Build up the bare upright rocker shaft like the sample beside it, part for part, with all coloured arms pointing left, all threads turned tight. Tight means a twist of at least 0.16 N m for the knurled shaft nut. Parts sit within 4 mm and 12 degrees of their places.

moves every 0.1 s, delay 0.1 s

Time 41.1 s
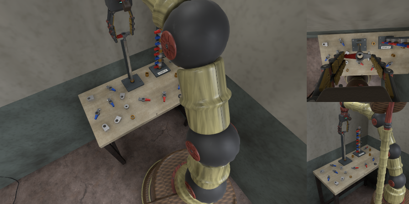C559 R464603403494600508585500553074e518539306

R502510499
R501509499
R501508499
hold
hold
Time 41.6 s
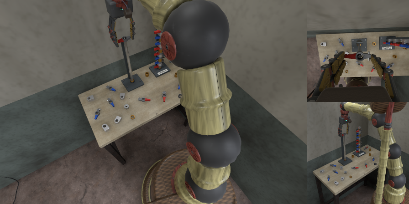C559 R464609403494600508584501554074e518540306

R502499499
hold
hold
R502508498502500501500
R502518498505500502500
R502527498508501504500
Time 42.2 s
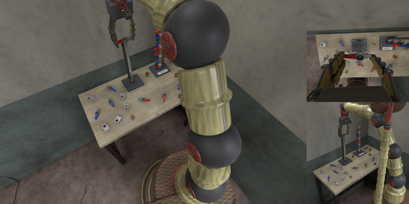C559 R464611403494599509584501554074e519539305

R503530497510501506500
R503534497512500508500
R503535498512500507500
R503536498510500506500
R502539499507501504500
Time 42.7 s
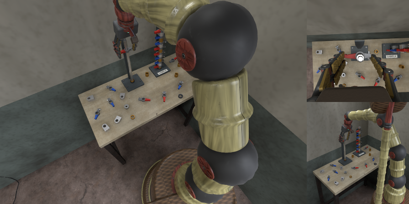C559 R464628403483595526584500554074e524536296

R502545499504501502500
R502550499
R502553499e489511521
R502553500e488513523
R502553500e487516524
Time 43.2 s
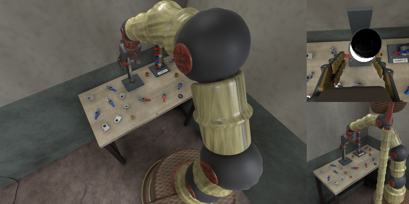C559 R464651403480593532585500553074e523539299

R502553500e487520524
R502549500e488519523
R502542500e488518522
R502531501e491515518
R501520501500500500512e493511513
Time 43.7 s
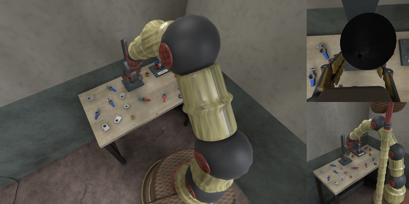C559 R464677403480593532585500553074e517547309

R501509501e495507508
R501502501e497504505
R501499501e499503504
Re498502503
hold
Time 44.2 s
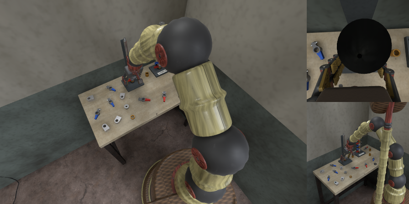C559 R464683403480593532584500553080e516549312

hold
R501498499
hold
hold
R506490492
R509482484501501500460
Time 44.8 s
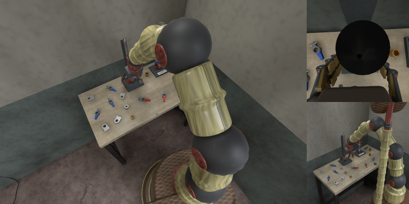C559 R464683403480593532585500553086e516549312

R507476475501505501500
R501478470501510501500
R492483468500516500500
R485488468500519500500
R481492469501521500500
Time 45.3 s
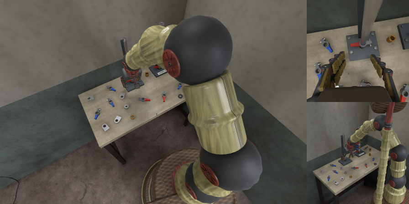C559 R464674390484592536592500539069e518542300

R478496468502524500500
R474500467502526501500
R475505472501522501500
R481509479501515501500
R489511489500508500500
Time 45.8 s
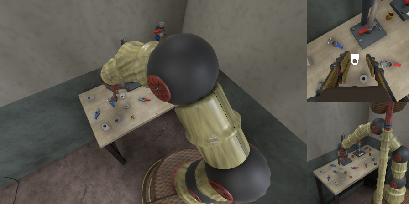C559 R453674375499590543600500502046e512543291

R496513494
R500509498
R501504499
hold
R501498499500500501500
hold
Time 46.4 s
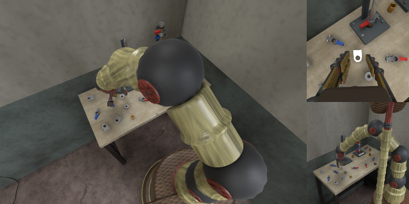C559 R451679373501591542600500498046e508546292

hold
R501505501
R500512501
R500518501500501500500
R500518500
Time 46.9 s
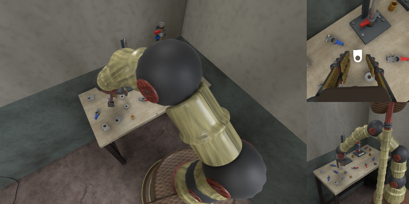C559 R451681374501591542600500497046e507548293

R502514499
R502508499500500500471
R501502500
R501501499
hold
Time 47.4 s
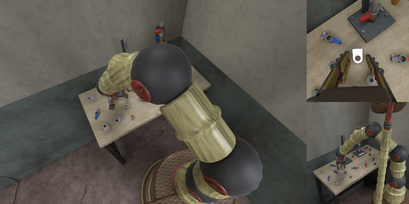C559 R451688374502591542600500496046e504551295

hold
hold
hold
hold
hold
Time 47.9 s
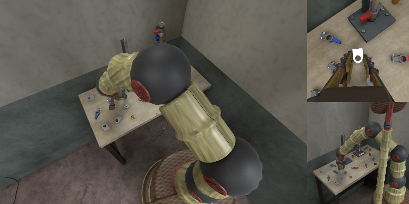C559 R451688374501591542600500497028e504551295

hold
hold
R501485499
R501470500501499500500
R501451500501497501500
R502442500500495500500
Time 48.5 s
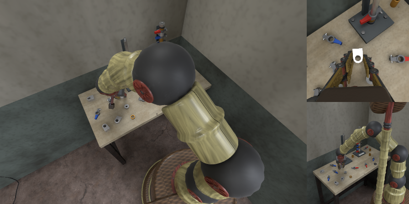C559 R451683374501590543600500497028e507549293

R503435502499492500500
R503434504499489500500
R504433506499487500500
R506432508500486500500
R507433510500486500500
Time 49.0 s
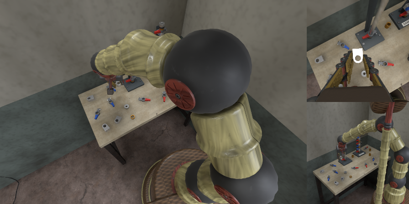C559 R452653375494591542599501512028e520537283

R508434513500486500500
R510436517500486499500
R511437521500486500500
R514440525500485500500
R516443530501486500500
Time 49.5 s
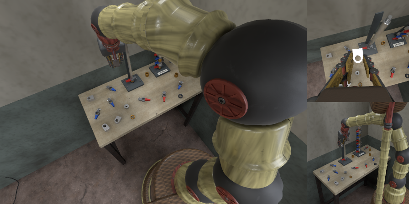C559 R455621382485591539593500536028e529531277

R518451536501489500500
R518460538501493500500
R517474536501496500500
R514486530
R509499518
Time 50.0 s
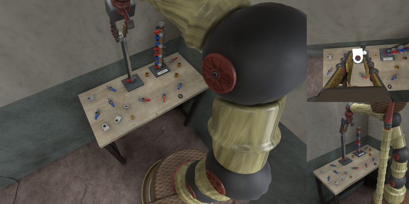C559 R463599400478591535586501551028e529531284

R505505508
R503506501
hold
hold
hold
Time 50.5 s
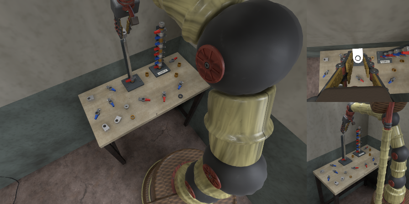C559 R465601405478591536586500551028e529532287

R501504499
R501508499
R501511499
R501510500
R501510499
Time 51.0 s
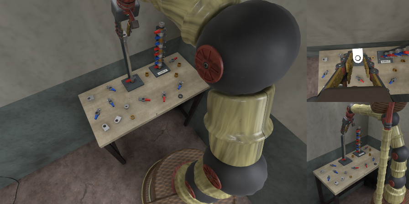C559 R465605405478591536586500551028e529532288

R501508499
R501504499
hold
hold
hold
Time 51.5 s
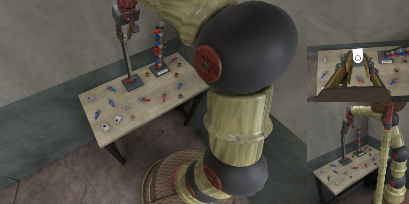C559 R465608405478591536586500551028e528532288

hold
hold
R503497499
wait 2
R502508498
R502520498
R502535498
R503543498
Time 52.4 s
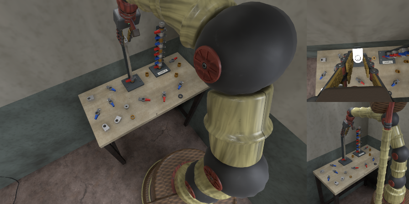C559 R465613405477590537586500552028e528532288

R503549498
R503552498
R503552498
R502551498
R502552498
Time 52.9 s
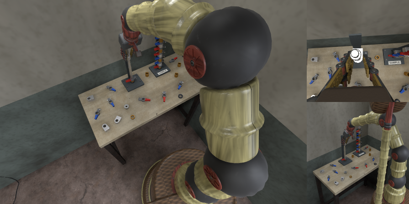C559 R465638405477590537585501552028e526536293

R502552499
R502552499
R502550499
R502546499
R502540499
